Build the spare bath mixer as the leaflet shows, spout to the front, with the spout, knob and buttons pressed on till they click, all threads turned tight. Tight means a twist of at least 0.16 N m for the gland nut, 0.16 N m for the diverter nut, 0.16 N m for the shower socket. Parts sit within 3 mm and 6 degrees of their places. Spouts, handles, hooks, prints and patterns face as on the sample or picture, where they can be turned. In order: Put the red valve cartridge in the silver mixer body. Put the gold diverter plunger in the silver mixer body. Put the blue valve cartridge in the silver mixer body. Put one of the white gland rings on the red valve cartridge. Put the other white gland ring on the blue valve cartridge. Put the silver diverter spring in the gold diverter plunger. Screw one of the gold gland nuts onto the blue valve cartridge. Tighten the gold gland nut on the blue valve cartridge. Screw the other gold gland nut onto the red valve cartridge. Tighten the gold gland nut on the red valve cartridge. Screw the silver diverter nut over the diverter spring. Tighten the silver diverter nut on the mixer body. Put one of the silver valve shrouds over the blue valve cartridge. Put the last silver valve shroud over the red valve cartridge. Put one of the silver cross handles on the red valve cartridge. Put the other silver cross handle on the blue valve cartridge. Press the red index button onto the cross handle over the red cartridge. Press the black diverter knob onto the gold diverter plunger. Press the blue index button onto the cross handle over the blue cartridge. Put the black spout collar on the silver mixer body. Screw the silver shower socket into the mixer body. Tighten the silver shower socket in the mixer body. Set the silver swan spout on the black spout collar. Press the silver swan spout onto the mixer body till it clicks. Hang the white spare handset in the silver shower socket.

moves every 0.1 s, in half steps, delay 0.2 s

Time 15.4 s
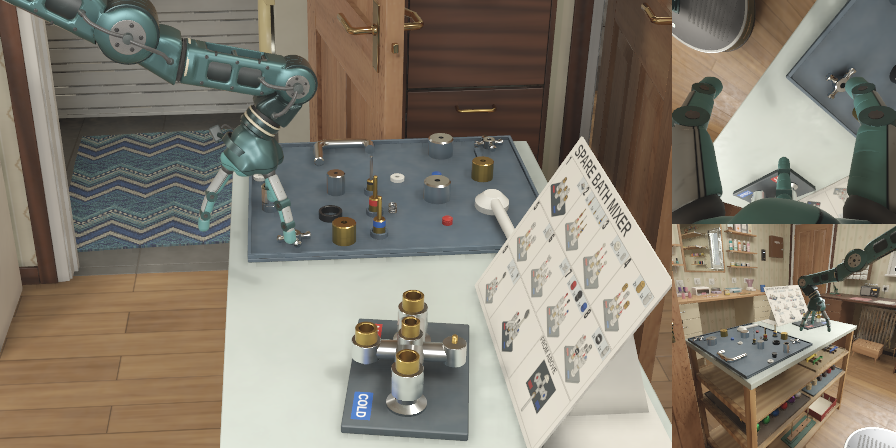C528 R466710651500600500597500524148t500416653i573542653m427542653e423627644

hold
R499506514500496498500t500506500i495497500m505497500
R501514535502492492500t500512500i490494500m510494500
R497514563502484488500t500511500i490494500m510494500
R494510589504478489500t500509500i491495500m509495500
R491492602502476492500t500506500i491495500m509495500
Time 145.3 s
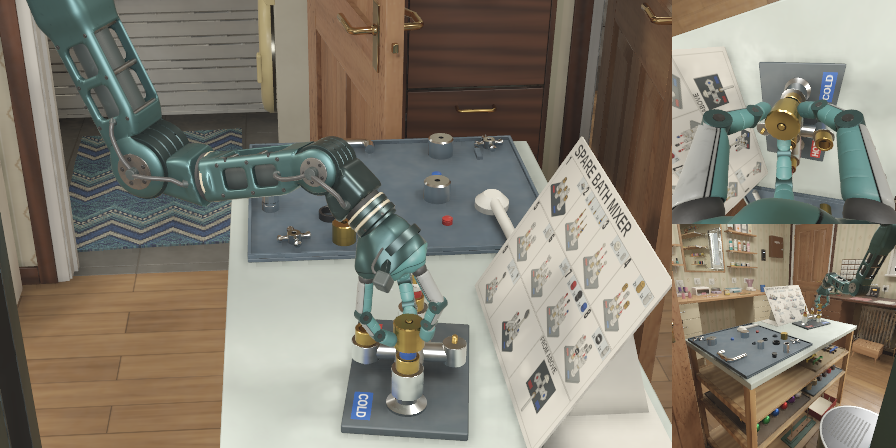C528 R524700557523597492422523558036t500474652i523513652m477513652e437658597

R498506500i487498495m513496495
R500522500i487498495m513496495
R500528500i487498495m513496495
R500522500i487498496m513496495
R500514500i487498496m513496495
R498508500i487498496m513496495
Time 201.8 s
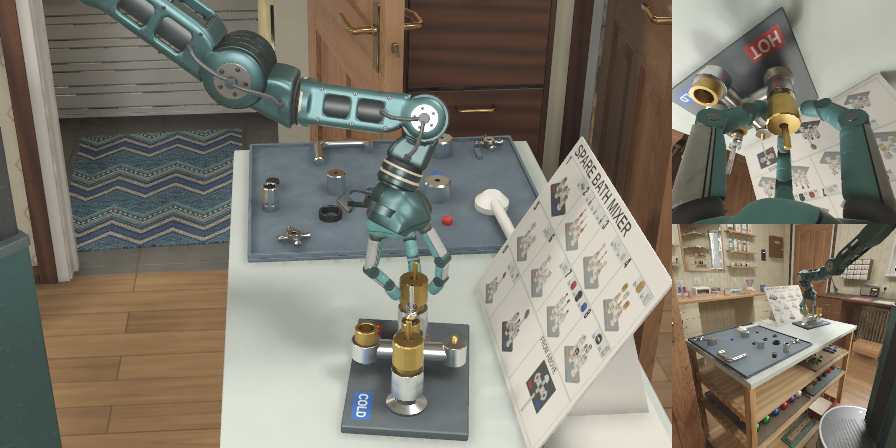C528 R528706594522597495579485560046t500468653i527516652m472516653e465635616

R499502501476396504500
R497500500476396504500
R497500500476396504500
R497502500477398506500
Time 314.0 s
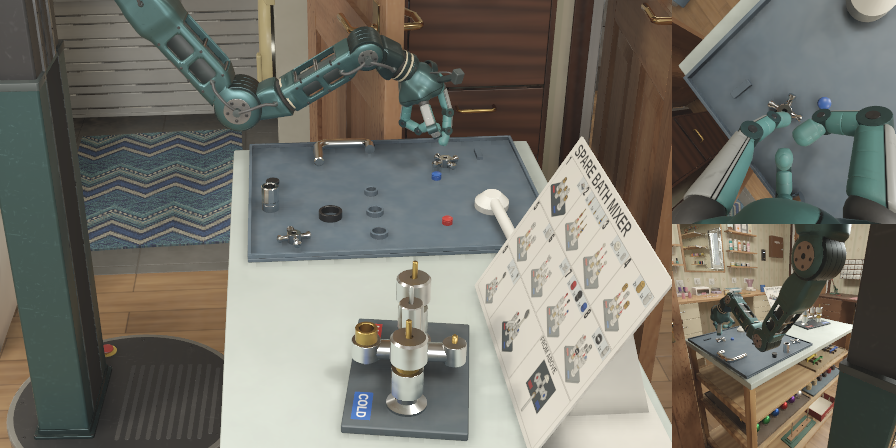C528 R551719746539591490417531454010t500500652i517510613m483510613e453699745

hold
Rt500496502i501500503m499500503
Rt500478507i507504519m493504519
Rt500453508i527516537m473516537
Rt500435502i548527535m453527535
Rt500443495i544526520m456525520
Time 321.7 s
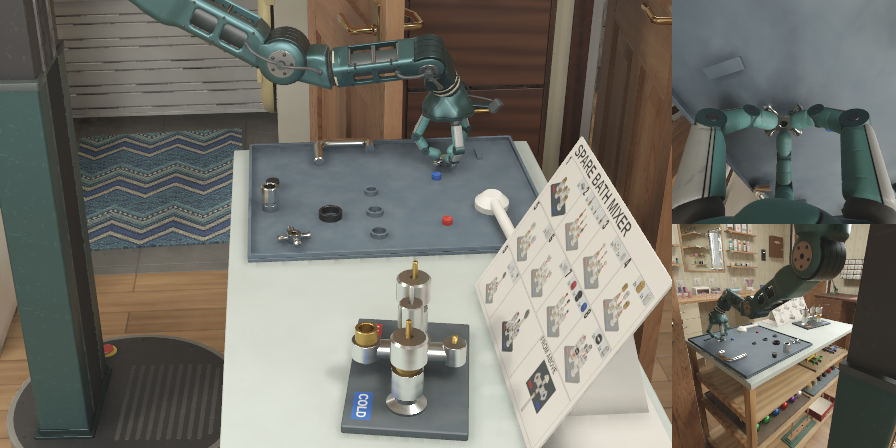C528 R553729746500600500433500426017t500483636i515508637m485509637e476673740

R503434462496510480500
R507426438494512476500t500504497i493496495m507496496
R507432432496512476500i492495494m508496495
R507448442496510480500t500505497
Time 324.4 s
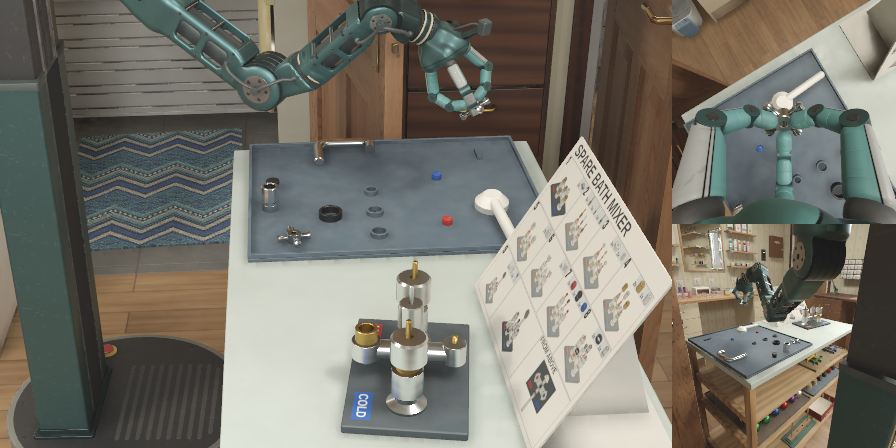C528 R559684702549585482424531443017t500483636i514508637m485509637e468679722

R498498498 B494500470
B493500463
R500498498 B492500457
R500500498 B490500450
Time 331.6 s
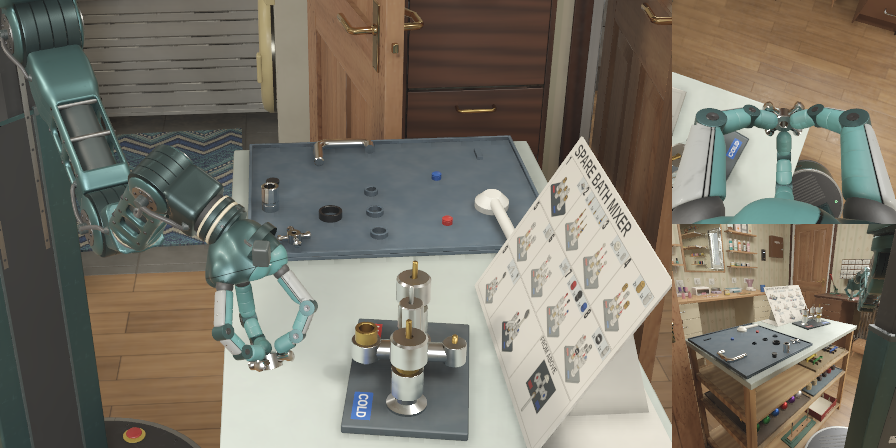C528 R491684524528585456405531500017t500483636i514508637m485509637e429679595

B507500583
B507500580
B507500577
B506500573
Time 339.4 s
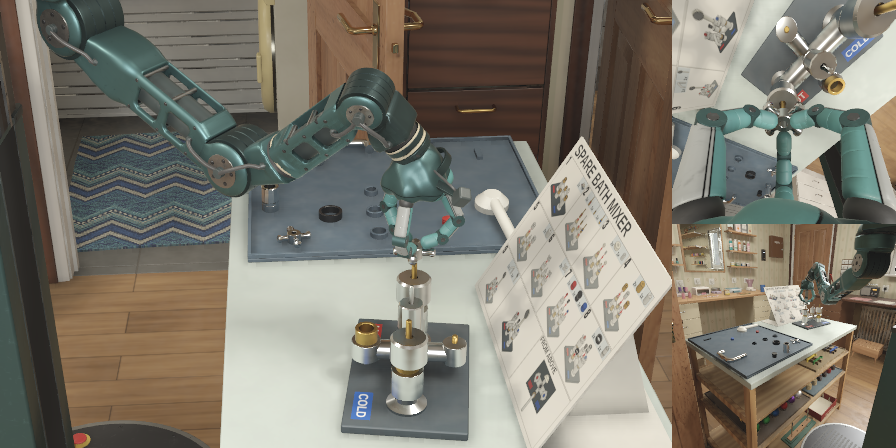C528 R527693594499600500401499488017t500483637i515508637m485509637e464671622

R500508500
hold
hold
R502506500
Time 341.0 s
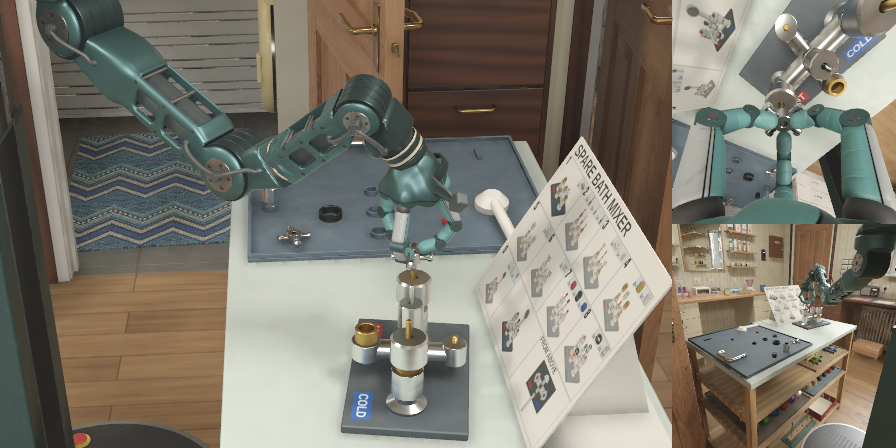C528 R527694594500600500401500487017t500483636i515508637m485509636e463672622

R506504500i492494494m509496495
R506506502i492494494m509496495
R504506504i492494494m508496495
R500504506i492494494m508496495
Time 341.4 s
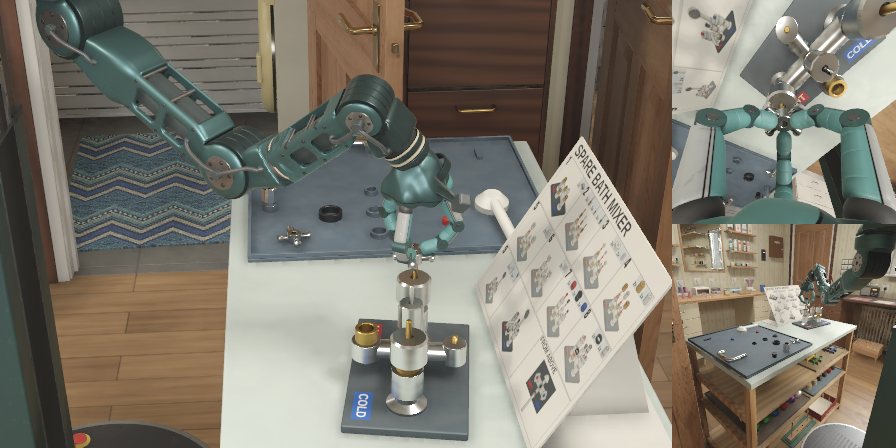C528 R527694593500600500401500487017t500483636i515508637m485509636e464672622

R498506504i492494494m508496495
R498506502i492494494m508496495
R498508500i492494494m508496495
Ri492494494m508496495
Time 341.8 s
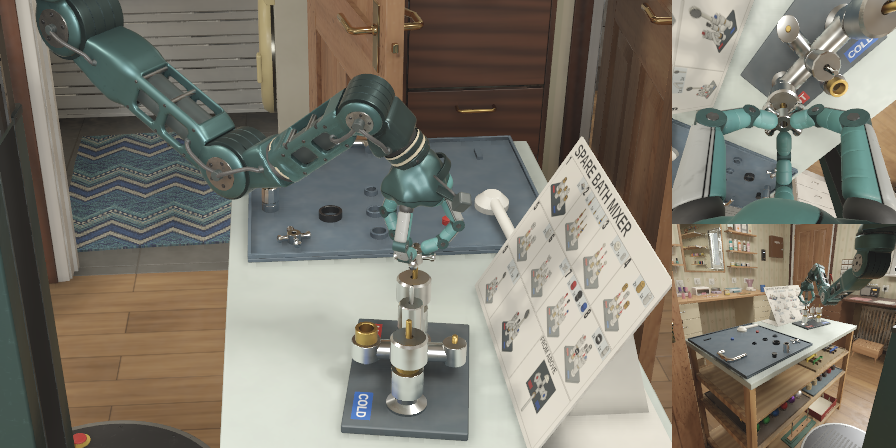C528 R527694594500600500401500487017t500483636i515508637m485509637e464672623

Ri492494494m508496495
Ri492494494m508496495
Ri492494494m508496495
Ri492494494m508496495
Ri492494494m508496495
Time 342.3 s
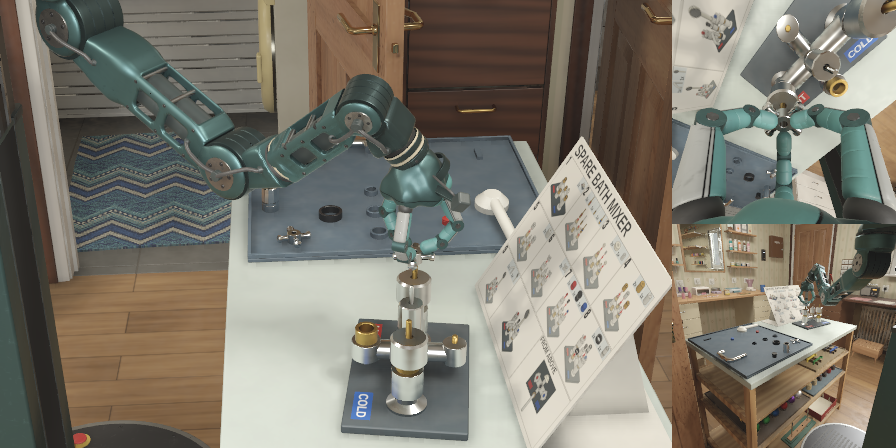C528 R527694594500600500401500487018t500483636i515508637m485509636e464672623

R500506500i492494494m508496495
R500496500i492494494m508496495
R500488500i492494494m508496495
R500484500i492494494m508496495
R498488500t500504497i492494494m508496495
R498494500i492494494m508496495
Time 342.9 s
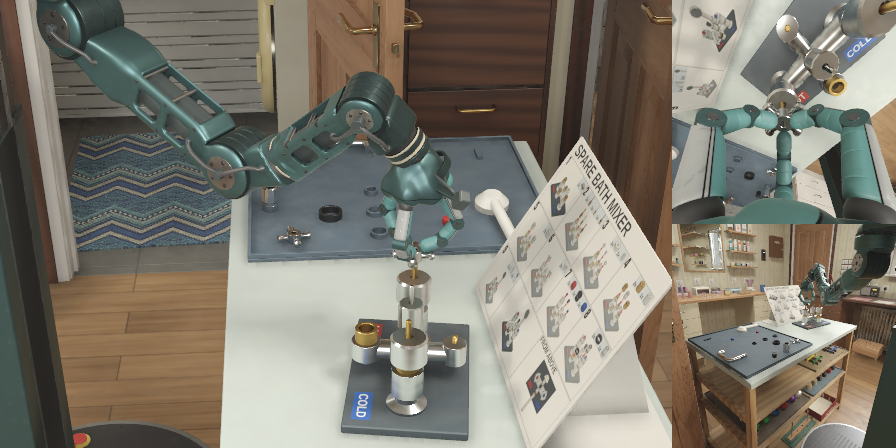C528 R527693594499600500401499487017t500483637i515508637m485509637e464671622

Ri492494494m508496495
Ri492494494m508496495
Ri492494494m508496495
R500498500i492494494m508496495
R500486500i492494494m508496495
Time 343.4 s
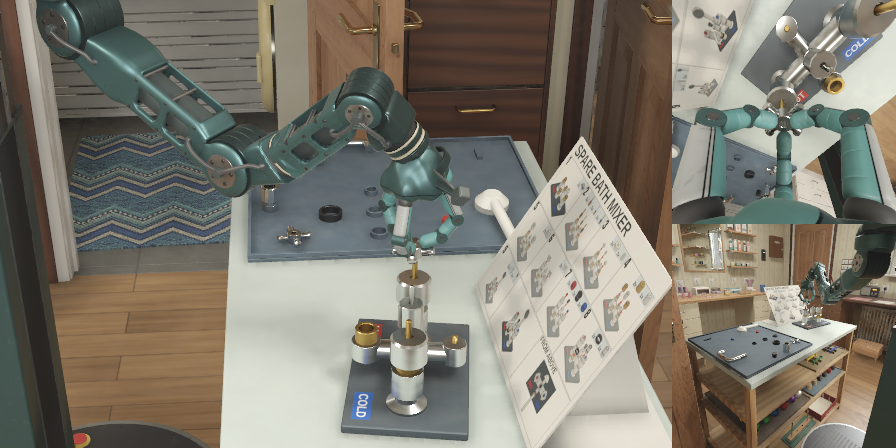C528 R527692594499600500401499487017t500483637i515508637m485509637e464671622

R500476500i492494494m508496495
R500478500i492494494m508496495
R500488502i492494494m508496495
Ri492494494m508496495
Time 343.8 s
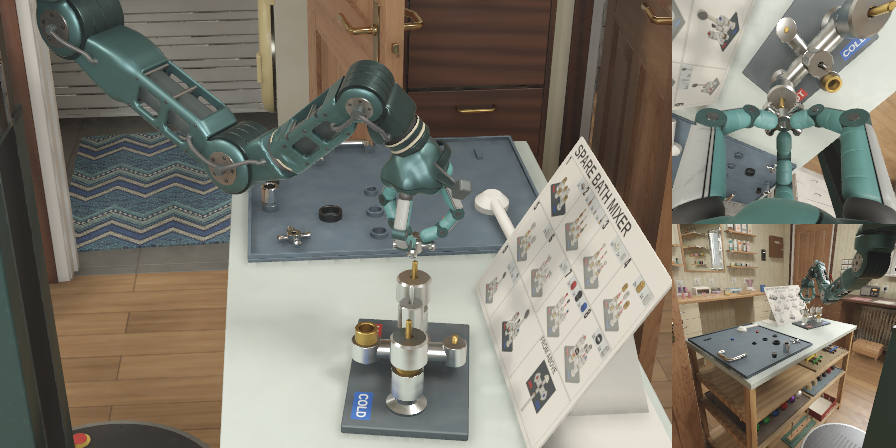C528 R527688594499600500401499487017t500483637i515508637m485509637e465669621

Ri492494494m508496495
Ri492494494m508496495
Ri492494494m508496495
R500502500i492494494m508496495
R502512500i492494494m508496495
R504522500i492494494m508496495
R504526500i492494494m508496495
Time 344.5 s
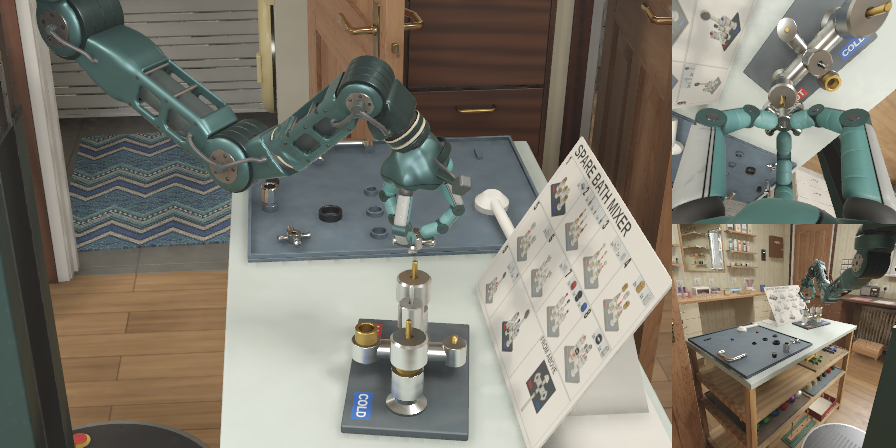C528 R527688594499600500401499487017t500483637i515508637m485509637e465669622

R502522500i492494494m508496495
R500518500i492494494m508497495
R500516500i492494494m508497495
Ri492494494m508497495
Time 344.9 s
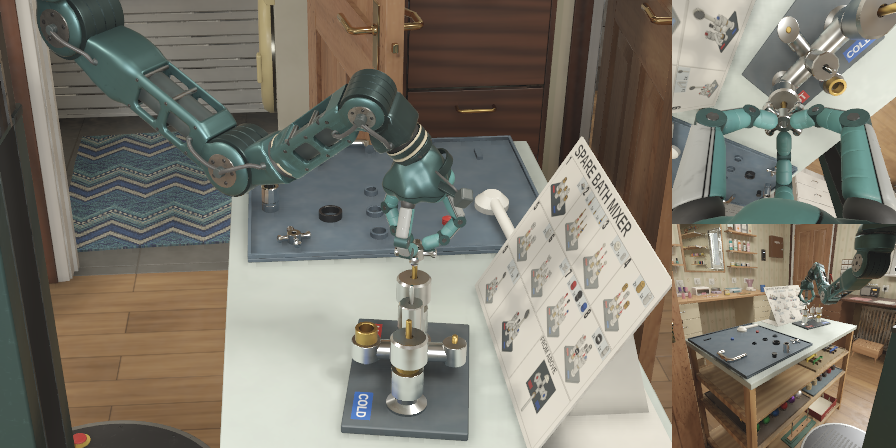C528 R528693594499600500401499487017t500483637i515508637m485509637e464671622

Ri492494494m508497495
R500500500i492494494m508497495
Ri492494494m508497495
R500502500i492494494m508497495
R498514500i492494495m508497495
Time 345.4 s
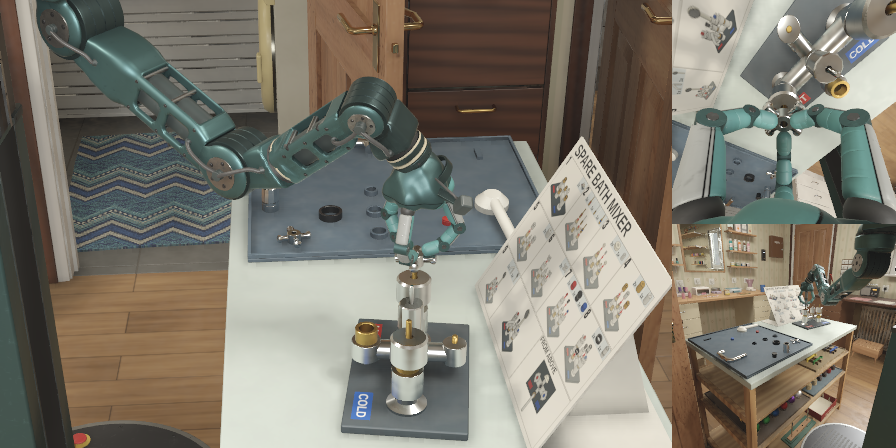C528 R528695594499600500401499487017t500483636i515508637m485509637e464672623

R498528500i492494495m508497495
R498538500i492494495m508497496
R500540500i492494495m508497496
R500540500i492494495m508497496
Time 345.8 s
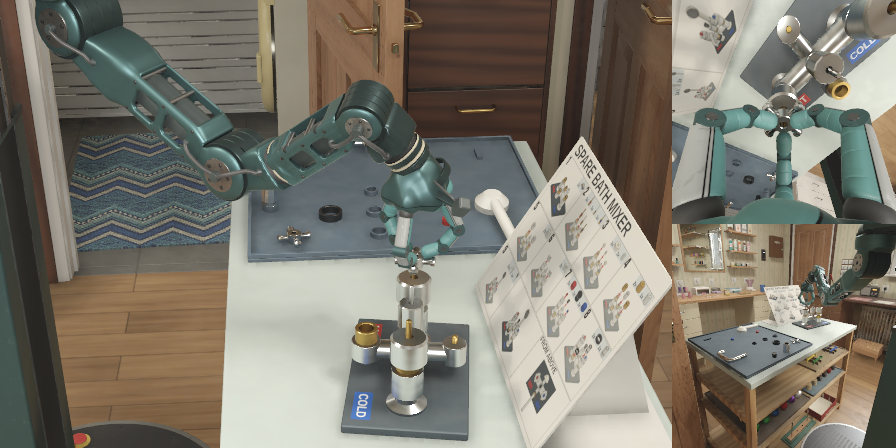C528 R528697594501600499401500487018t500482636i515508637m485509636e463674623

R500536500i492494495m508497496
R498528500i492494495m508497497
R498522500i492494495m508497497
Ri492494495m508497497
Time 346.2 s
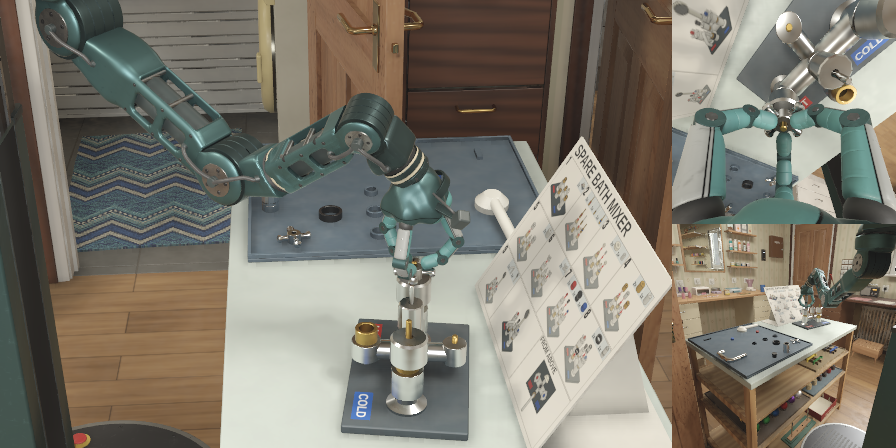C528 R528701594500600500401500487018t500482636i515508636m485509636e462675624

Ri492494495m508497497
Ri492494495m508497497
Ri492494495m508497497
R500522500i492494495m508497497
R500528500i492494495m508497497
R498532500i492494495m508497497
R498534500t500505498m508495497
R500536500
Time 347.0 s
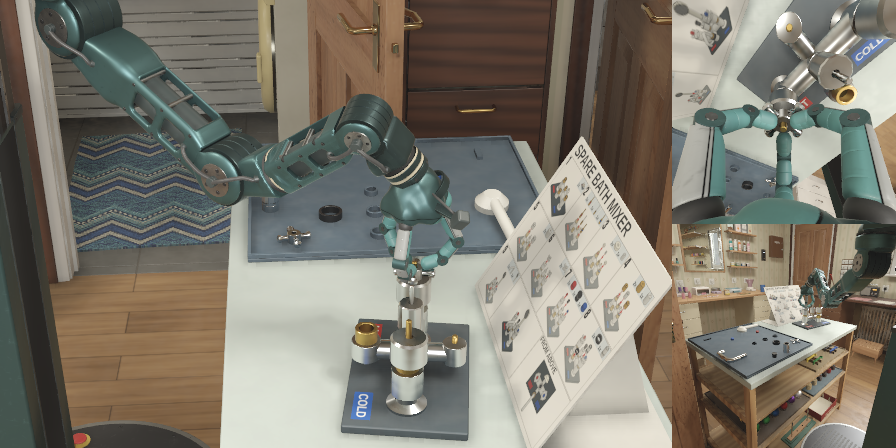C528 R528701594501600499401501487018t500482635i515508636m485509635e462676624

hold
hold
hold
hold
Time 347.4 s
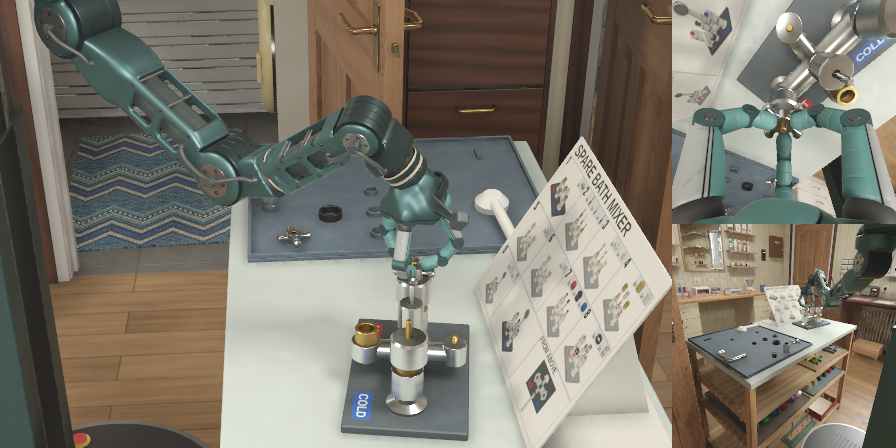C528 R528702594501600499401501487018t500482635i515508635m485509636e462676624

R500516500t500503499i496497498m504498498
R500502500502502506500t500500501i499500500m501500500
R500500500502500504500t500499500i501500500m499500500
R500496500t500498500i502501500m498501500
R498482500t500497500i502501500m498501500
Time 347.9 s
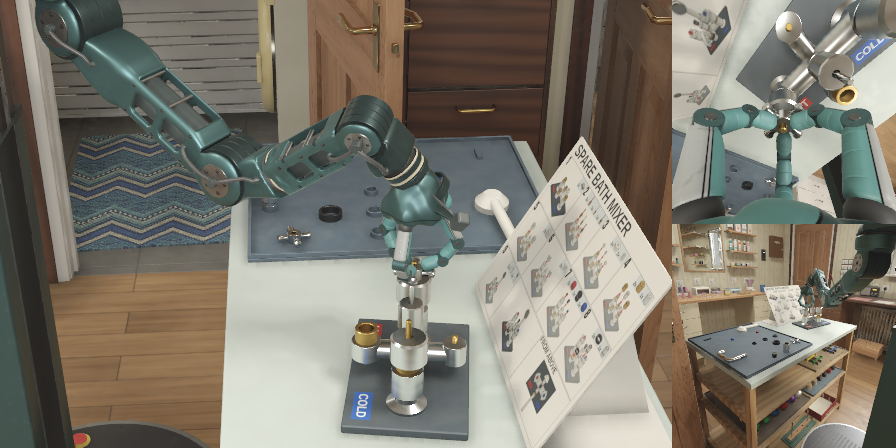C528 R528701594499600500401499488018t500482635i515509635m485509636e462675624

R498466504498498498500t500497500i503502500m497502500
R491464518496496494500t500497500i504502500m496502500
R479476539496494494500t500498501i504502501
R464498563496492494500t500498501
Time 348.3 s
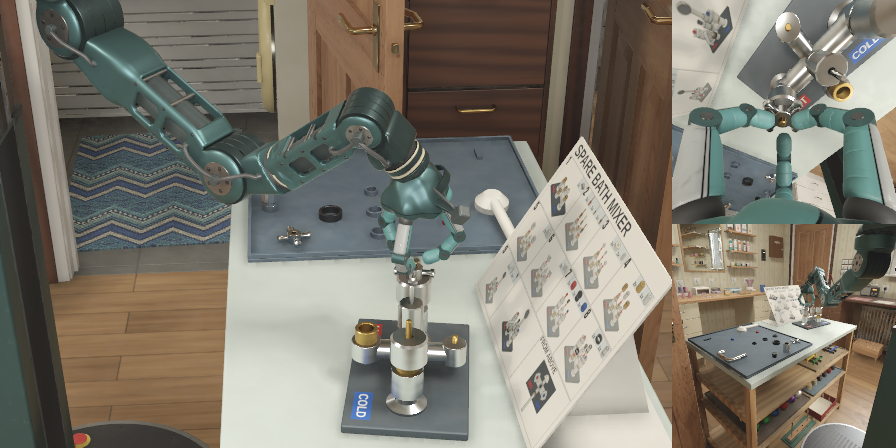C528 R527697594501600499401500486025t500479635i517510635m482510636e463675624

R455514583496490496500
R451526592498488498500
R451530594498488500500
R451534594500488500500
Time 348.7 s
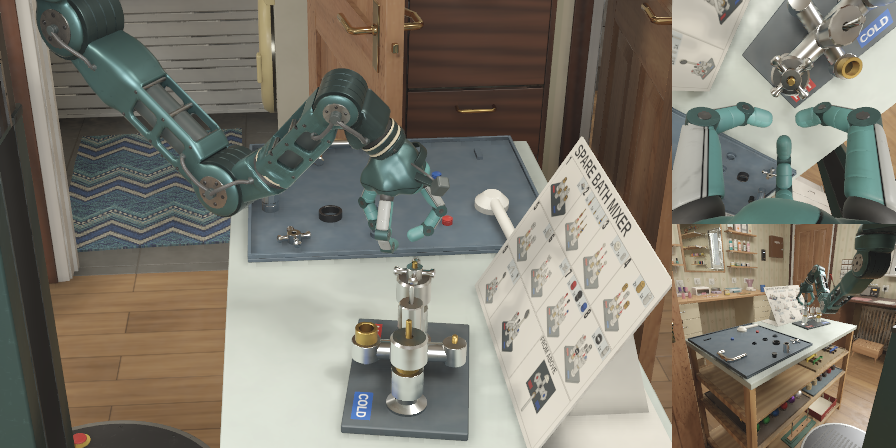C528 R519697609505600496402504480030t500476636i520512636m480512636e457688633

R451534594500488502500
R449534592502488502500
R449534594502488502500
R449532592502488504500
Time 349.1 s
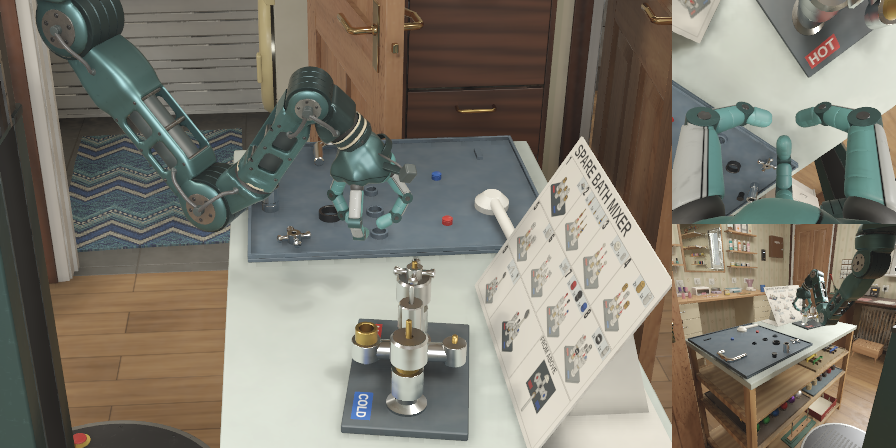C528 R509703629506600495404504471030t500476636i520512636m480512636e449699644

R447532592502486504500
R447530590502486504500
R447530592504486504500
R447528590504484504500
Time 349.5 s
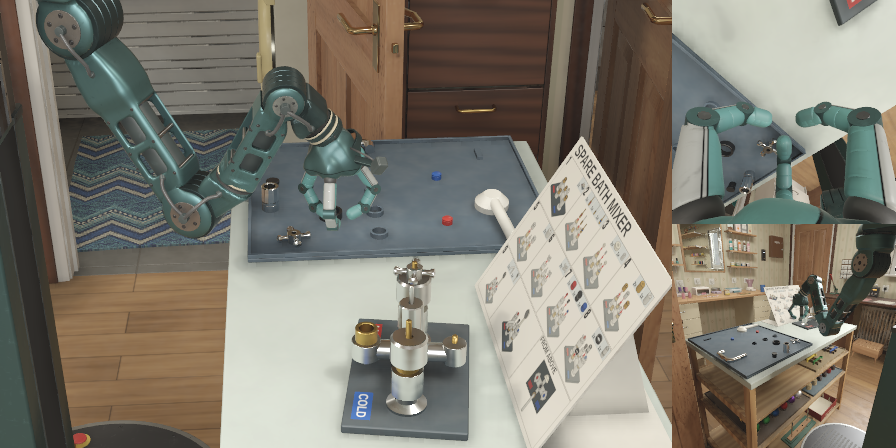C528 R497710649505600496408503462030t500476636i520512636m480512636e439707655

R449528586504484506500
R458526571502486506500
R468526553502486506500
R483526529502490504500
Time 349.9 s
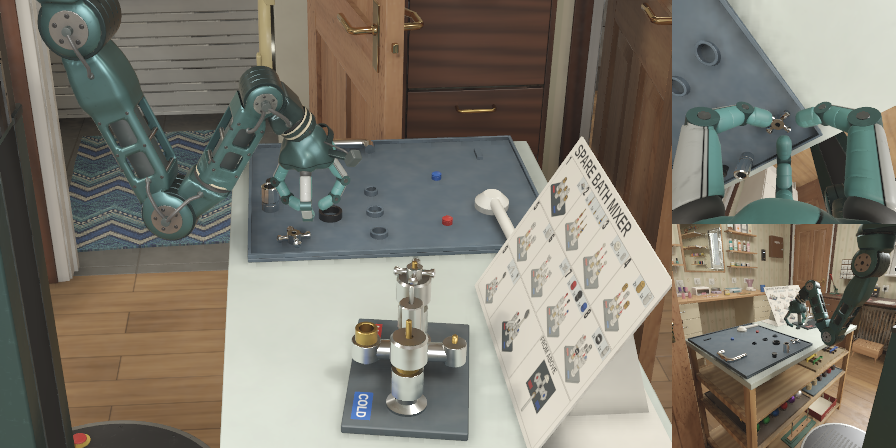C528 R486716668502600499413501451030t500476636i520512636m480512636e428712663

R494526510502494502500
R498518502
R500510500502500500500
hold
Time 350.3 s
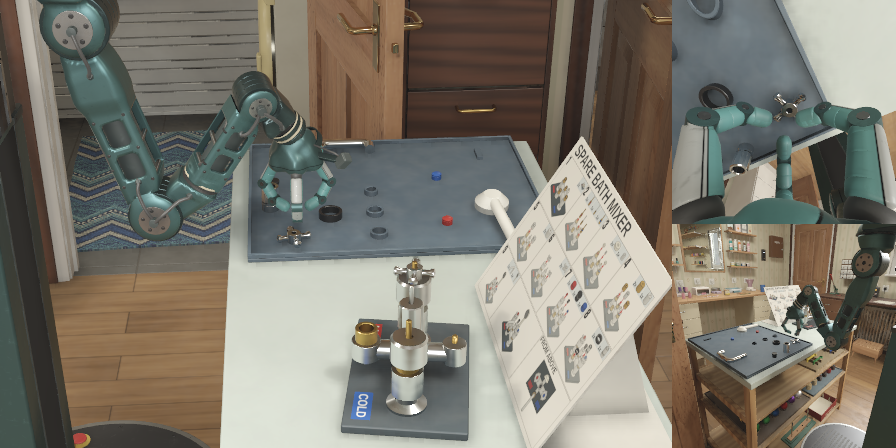C528 R483722673500600499416500446030t500476636i520512636m480512636e423713664

hold
hold
R496518494500504500500
R490534488500508500500
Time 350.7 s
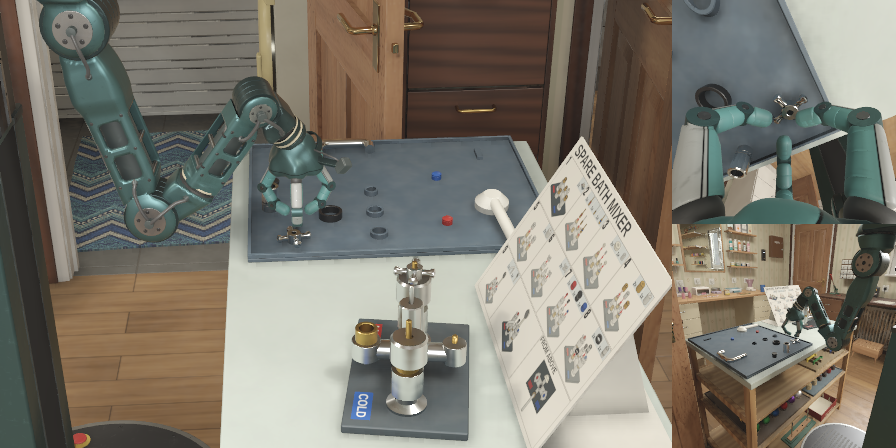C528 R483723673500600500416500446030t500476636i520512636m480512636e423713664

R492534492
R496524498500502500500
R500516500
R502508500
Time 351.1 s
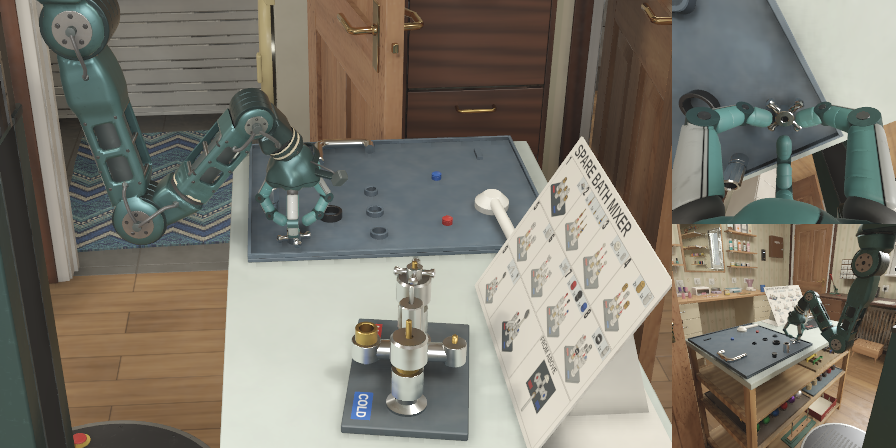C528 R481728672500600500414500449030t500476636i520512636m480512636e416715664

hold
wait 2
Rt500506500i496498500m504498500
hold
Ri496498500m504498500
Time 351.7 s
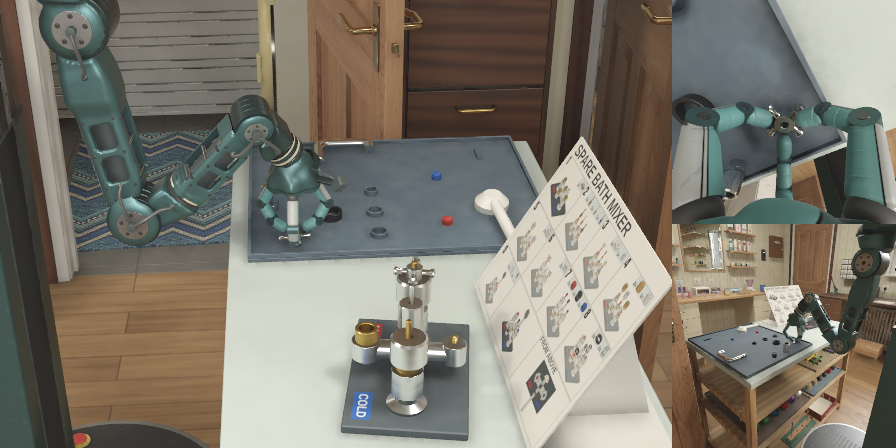C528 R481730672500600500414500449030t500476636i520512636m480512636e416715664

Rt500503500i496498500m504498500
Rt500503500i496498500m504498500
Rt500503500i496498500m500500501
Rt500501500i500500499m499501500
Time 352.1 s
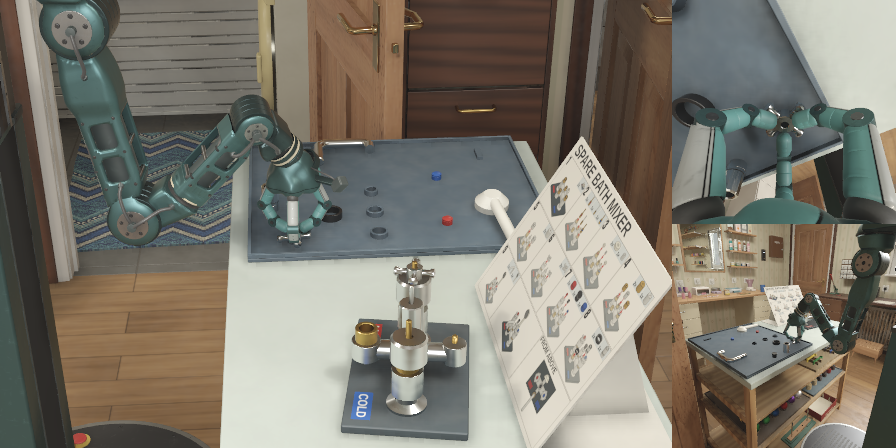C528 R481730672500600500414500449019t500483636i515509636m484509636e416715664

R500502500t500501499i497498498m503498498
Rt500502497i495497496m506496496
Rt500502498i496498497m505497497
R500494500i495497497m506497497
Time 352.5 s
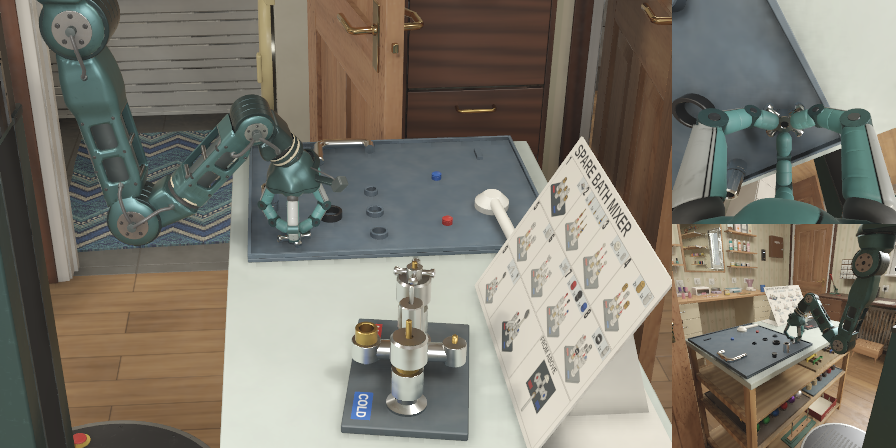C528 R481730672500600500414500449018t500484636i515509636m484509637e416715664

R500482500m505497497
R500476500496496498500t500503498
R502476500490490496500
R506480496484482495500
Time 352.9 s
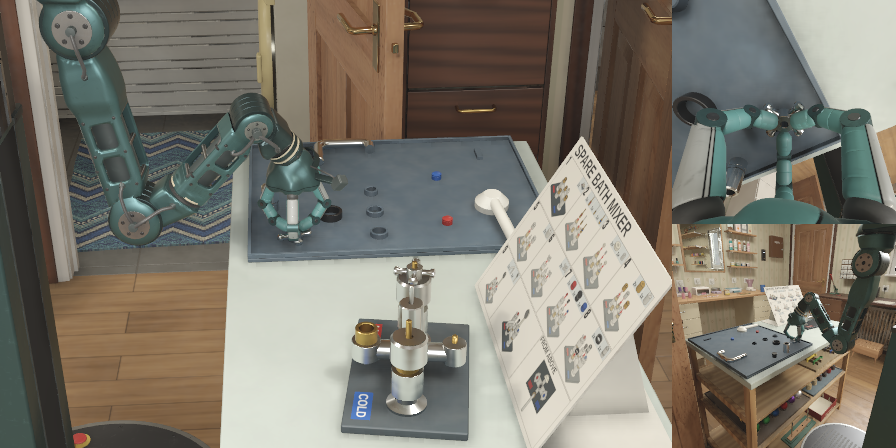C528 R481728672500600500414500449018t500483636i515508636m485509637e418715664

R510484490476472491500t500504497i494496496m507496496
R519486479472466489500t500505497m507496495
R529486471470466489500i493496495
R537486463468464491500
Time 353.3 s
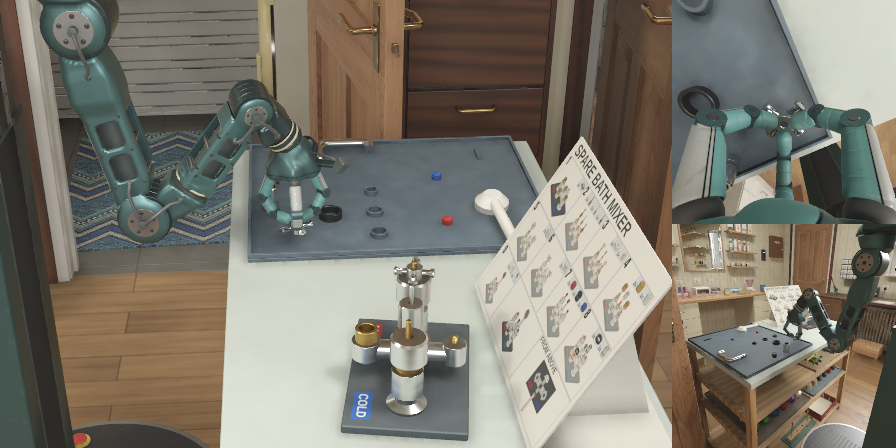C528 R483724670505599488421497438018t500483636i515508636m485509637e420714665

R541488459466464491500
R547490455466464491500
R550490450466464491500
R554488448466464493500
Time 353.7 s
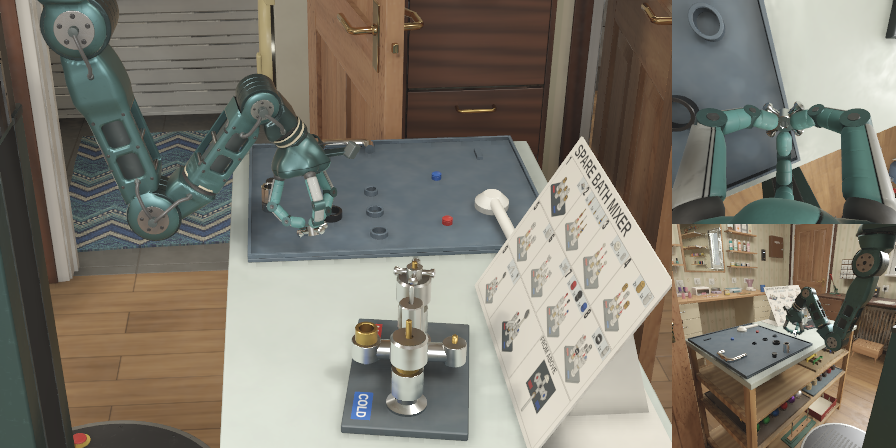C528 R492721661520592466442483420017t500483636i515508636m485509637e425713665

R556488446464464493500
R558486446464462493500
R558486444462462495500
R560484444462462497500
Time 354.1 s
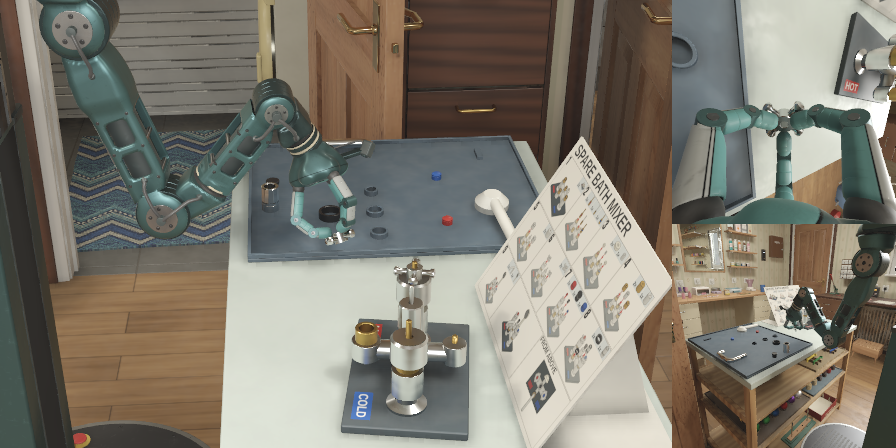C528 R504718649536579451463464414017t500483636i515508636m485509637e429711663

R562482444460462499500
R562478442460460499500
R562474442460460501500
R564468442460460503500
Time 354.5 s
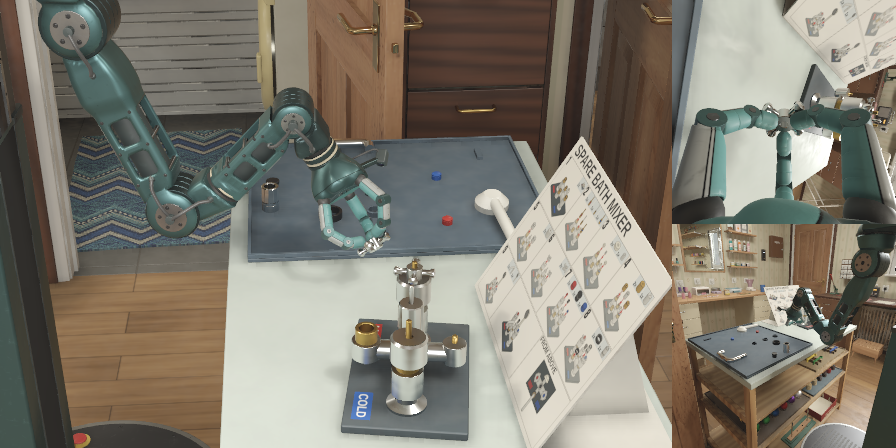C528 R518715637552563443486440421017t500483636i515508636m485509637e435709660

R564464442458458505500i494495496
R564460442456458505500i494495496
R564456442456456507500i494495496
R560452440458456511500i494495496
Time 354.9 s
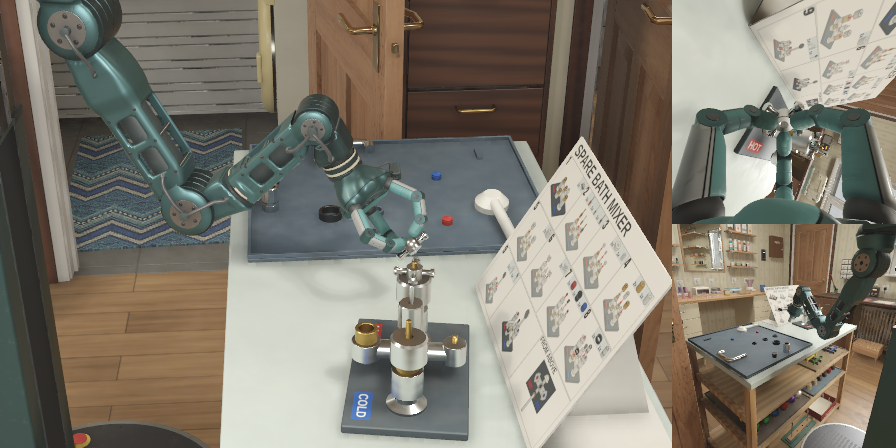C528 R532707624568548444510419442017t500483636i515508636m485509637e444704655

R556448440458454513500i494495495m507495495
R550448440456454515500i494495495
R546450439457454517500i494495495m507495495
R538452439461454519500i494495496
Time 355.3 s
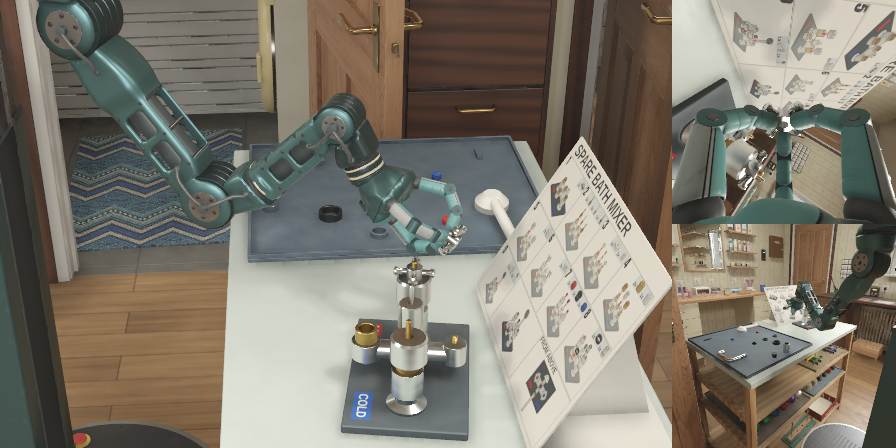C528 R545697611581538456531408477017t500483636i515508636m485509637e454696647

R528456439463454521500i494495496
R518462439463454525500i494495496
R508472442465456527500i494494495m507495495
R498478442469458527500i494494495m507495495
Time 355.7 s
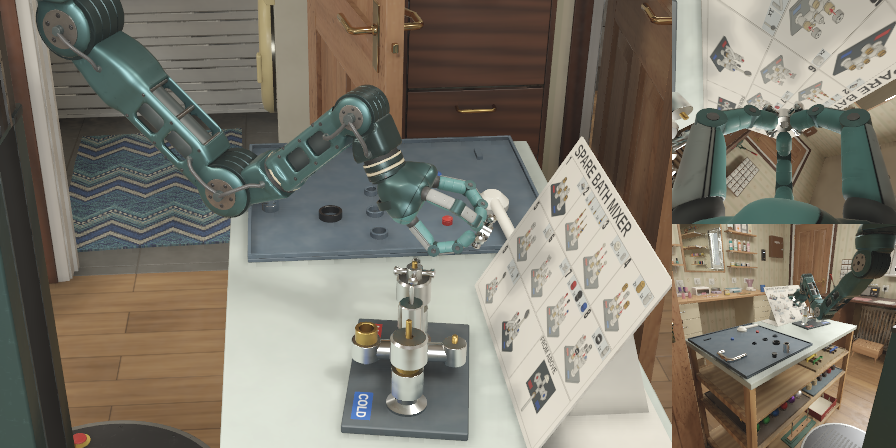C528 R552688600587539472544411512017t500483636i515508637m485509637e460688639

R490488444471458529500i494494495m507495495
R482494447473460529500i494494495m507495496
R474502449475462529500i494494495m507495496
R470506449477462531500i494494495m507495495
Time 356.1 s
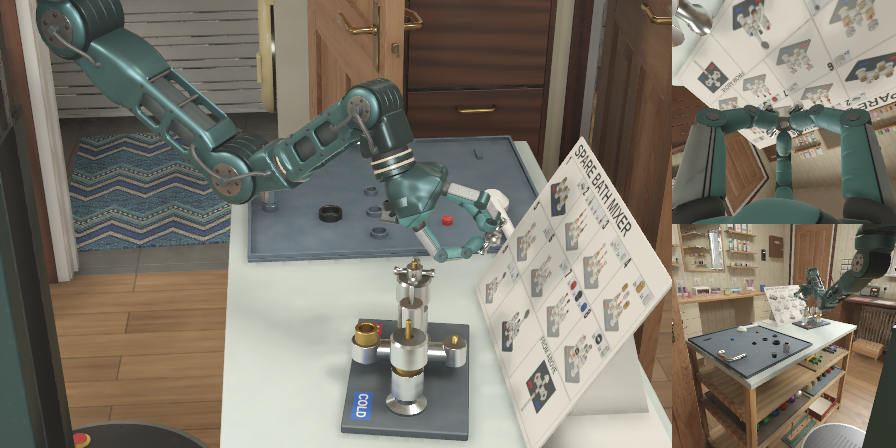C528 R552684586583555491551431551017t500483636i515508637m485509637e465674627

R467508453479464531500i494494495m507495495
R463506455479464531500i494494495m506495495
R461508457481464531500i494494495m506495495
R461504457483464531500i494494495m506495495
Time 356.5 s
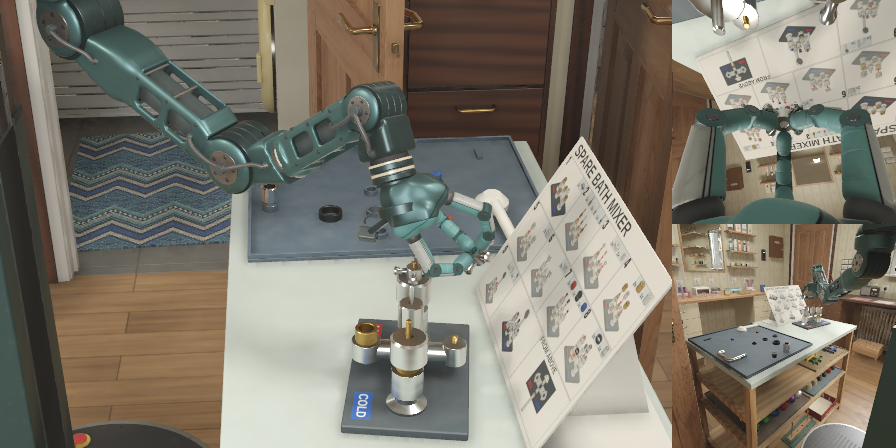C528 R545685575570571502546452575017t500483636i515508637m485509637e465667620

R461502459483464531500i494494495m506495495
R461500461483464531500i494494495m506495495
R461498465483466531500i494494495m506495495
R463496469483466531500i494494495m506495495
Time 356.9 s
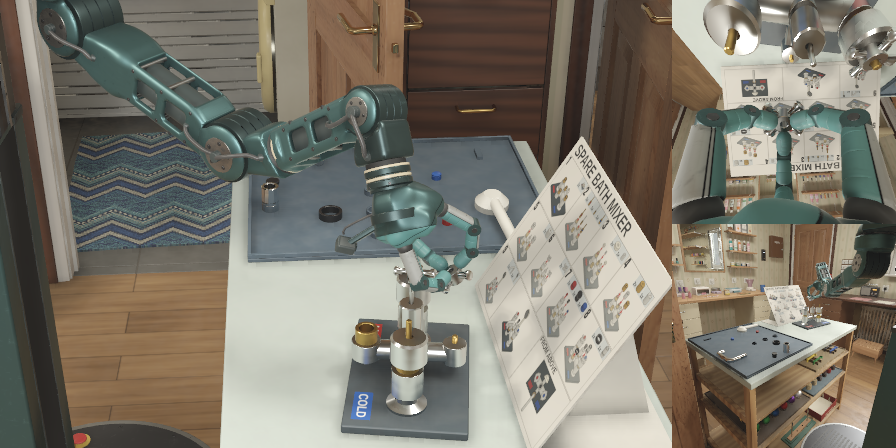C528 R536687566550586508532472591017t500483636i515508637m485509637e465658614

R467496473483466533500i494494495m506495495
R473496477485466532500i494494495m506495495
R477494481485466530500i494494495m506495495
R482494487487466528500i494494495m506495495
